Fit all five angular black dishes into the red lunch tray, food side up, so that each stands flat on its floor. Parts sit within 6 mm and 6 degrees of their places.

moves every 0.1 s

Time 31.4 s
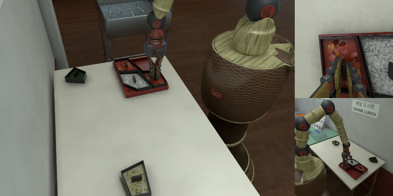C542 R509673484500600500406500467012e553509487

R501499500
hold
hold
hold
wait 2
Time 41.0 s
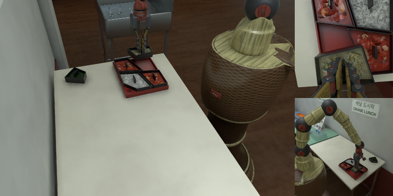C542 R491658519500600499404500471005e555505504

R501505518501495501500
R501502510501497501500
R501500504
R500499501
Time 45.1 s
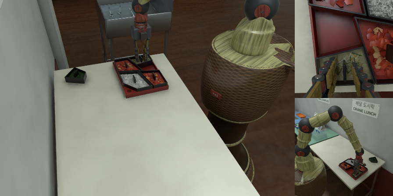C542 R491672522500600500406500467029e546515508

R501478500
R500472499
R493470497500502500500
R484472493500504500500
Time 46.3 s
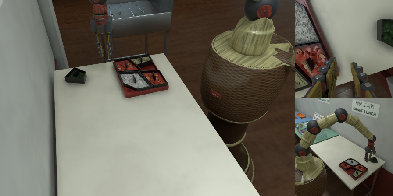C542 R445656503501600500400501502029e531522498

R443499478499513501500
R444502479499513501500
R450504480500512501500
R457505483500510502500
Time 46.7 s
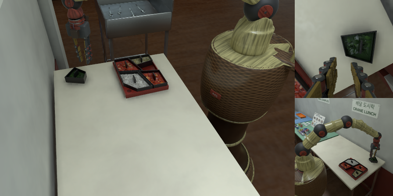C542 R422658494502600500402501521029e517539493

R467505486500508502500
R476504491500506502500
R485502495500504502500
R492501497
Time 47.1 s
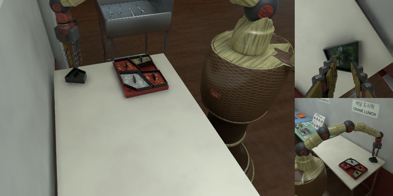C542 R412660490500600500404500529029e510551491

R498499498499501501500
R501498499
hold
hold
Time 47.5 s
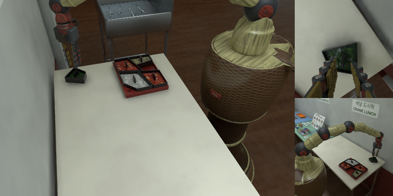C542 R411661489500600500404500529029e510552491

R503505499
R503513499501500500500
R503519499
R502520499
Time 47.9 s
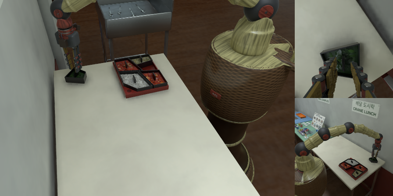C542 R412667489500600500404500529029e509555490

R502519499
R502516500500500501471
R502511500
R502505500
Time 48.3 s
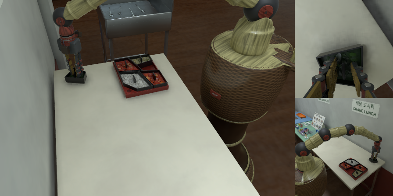C542 R412674489500600500404500529029e508559490

R502501500
Re494508499
hold
hold
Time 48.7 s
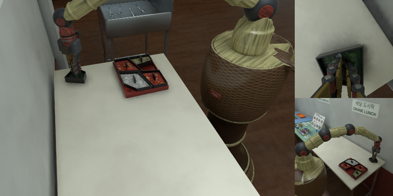C542 R412675489500600500404499529006e508559490

hold
hold
hold
hold
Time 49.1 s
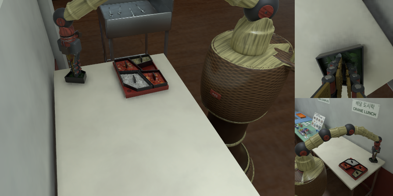C542 R412675489500600500404499529005e508559490

R503498500
hold
hold
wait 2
R502492500
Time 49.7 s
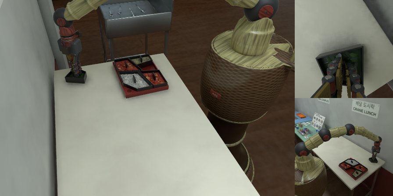C542 R412675489500600500404499529005e508559490

R502483500
R501471500
R503463500500501500500
R510462501500506499500
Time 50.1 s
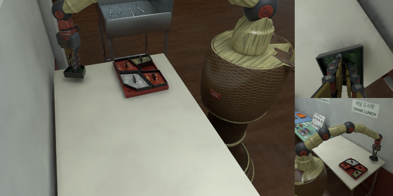C542 R412665489499600500405499530005e510552490

R517464502500513499500
R527472504500520500500
R535480506500527500500
R544490507499533499500
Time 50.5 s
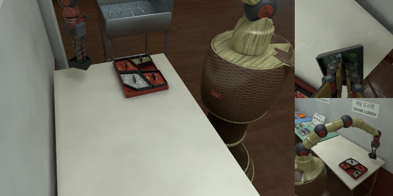C542 R422654491499600501417499556005e518536491

R548495508499538499500
R551498508500539499500
R550497508500539499500
R551498508500540499500
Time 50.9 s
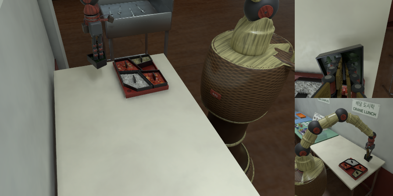C542 R443653495499600500461499592005e530522493

R551498508499540499500
R551498508499539499500
R550497509500539499500
R550498508500540499500
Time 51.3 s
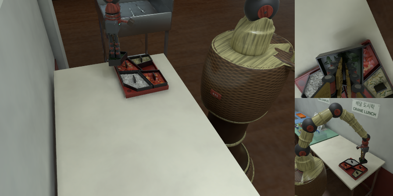C542 R465653500499600500520500598005e542512495

R550498507500540499500
R551500508500540499500
R550503508500539499500
R545506507499535499500
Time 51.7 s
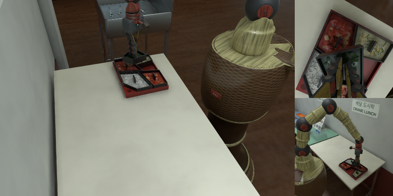C542 R486654504500600500572500570005e554504497

R539507507500530499500
R530508505500524499500
R523507503500518500500
R515505502500511500500
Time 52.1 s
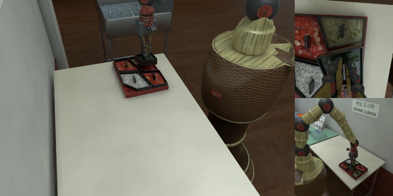C542 R499658506500600499592500538005e559503498

R509502501500506500500
R505500501
R503499500500501500500
hold
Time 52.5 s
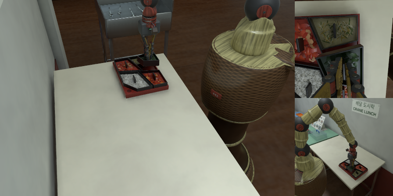C542 R501659507500600499594500533005e559503499

hold
R501497500
hold
R501499500
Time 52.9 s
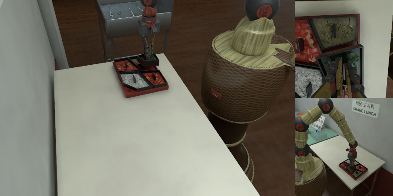C542 R501659507500600499594500533005e559503499

R501503501
R501507501
R501510501
R501512500
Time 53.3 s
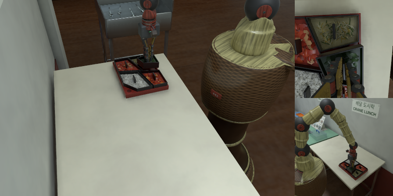C542 R501663507500600499594500533005e557505499

R502514500
R502514500
R501512500
R501510500
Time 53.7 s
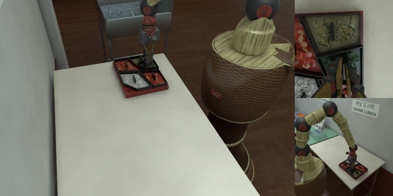C542 R501670507500600499594500533005e552509500

R502509500
R502506500
R501503500
R501500500
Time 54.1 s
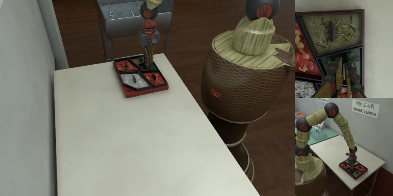C542 R501673507500600499594500533005e550511501

R501499499
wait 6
R501499500
hold
hold
R501499500500500501523
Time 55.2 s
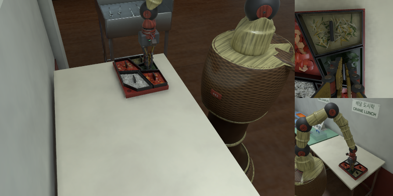C542 R501673507501600499594500533005e550511500

hold
hold
hold
hold
